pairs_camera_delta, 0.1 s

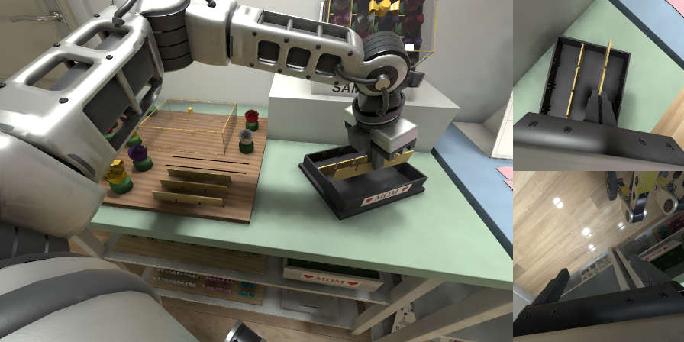R 401 269 81, 0 74 68, -85 -36 39, 110. L 242 -19 422, 39 58 72, 33 64 -69, 2. Base. Head 32 42. Camera 346, 0 -74 -68

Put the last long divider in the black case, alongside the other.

L: position x=+0 y=+4 z=+4 rotation rx=-0.1 ry=+0.1 rz=+0.0 grip=-2
